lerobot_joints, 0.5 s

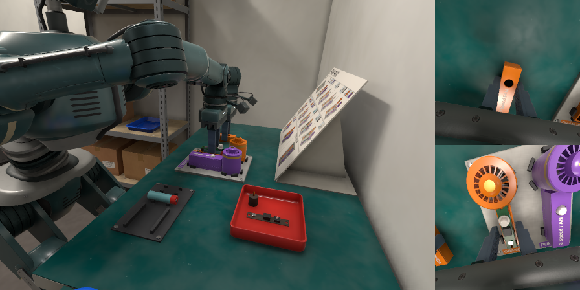R joints 104 -16 -101 78 -74 79 -89, 350 169 837, 0 -1 -100, 0 -100 1, 30. L joints 108 78 -110 125 92 -86 47, 350 325 820, -1 0 -100, 0 -100 0, 25. Torso joints 256. Base. Camera 529 -477 1114, -23 90 -37, 96 27 4
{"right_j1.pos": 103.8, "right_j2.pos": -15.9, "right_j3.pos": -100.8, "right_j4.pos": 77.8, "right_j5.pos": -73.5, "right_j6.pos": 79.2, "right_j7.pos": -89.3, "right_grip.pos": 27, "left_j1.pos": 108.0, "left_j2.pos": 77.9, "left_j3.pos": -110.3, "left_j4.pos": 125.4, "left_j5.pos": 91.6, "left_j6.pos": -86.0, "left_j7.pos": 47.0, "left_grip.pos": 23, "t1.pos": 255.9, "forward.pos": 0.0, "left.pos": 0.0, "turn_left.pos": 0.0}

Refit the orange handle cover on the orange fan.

{"right_j1.pos": 108.2, "right_j2.pos": -9.6, "right_j3.pos": -99.0, "right_j4.pos": 84.8, "right_j5.pos": -70.6, "right_j6.pos": 80.5, "right_j7.pos": -88.9, "right_grip.pos": 27, "left_j1.pos": 112.3, "left_j2.pos": 75.4, "left_j3.pos": -107.5, "left_j4.pos": 125.5, "left_j5.pos": 97.0, "left_j6.pos": -90.6, "left_j7.pos": 49.4, "left_grip.pos": 14, "t1.pos": 256.1, "forward.pos": -0.1, "left.pos": 0.0, "turn_left.pos": 0.0}
